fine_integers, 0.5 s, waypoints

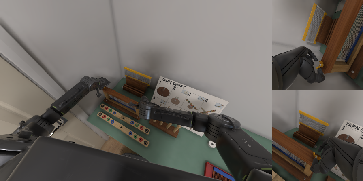R 455 66 169, 8 36 -93, 98 -22 0, 15, tips 14 20 90, 14 59 92, 5 37 62, -9 33 54, -18 33 50. L 543 348 170, 19 32 -93, -86 52 0, 15, tips 14 -20 91, 14 -58 92, 6 -37 62, -8 -34 54, -18 -33 49. Base. Head 12 54. Camera 126 17 784, 57 12 -81, 21 -98 0
45480,6587,16899,-22461,-18000,-4316,1461,1424,2039,9039,1409,5858,9161,520,3662,6178,-851,3334,5396,-1782,3313,4951,54317,34815,16958,-13741,24376,2701,1476,1414,-2033,9087,1421,-5846,9174,565,-3691,6185,-807,-3351,5447,-1789,-3282,4935,0,0,0,2090,9421

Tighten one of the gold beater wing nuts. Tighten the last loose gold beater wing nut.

44633,6205,17718,-20478,-22041,-3911,4006,1230,337,9800,1258,7536,9868,521,3665,6227,-851,3334,5496,-1740,3330,4993,53313,34599,17727,-17381,22779,958,4023,1237,-383,9725,1252,-7601,9882,566,-3693,6198,-813,-3345,5488,-1762,-3277,4992,5,15,1,2096,9419
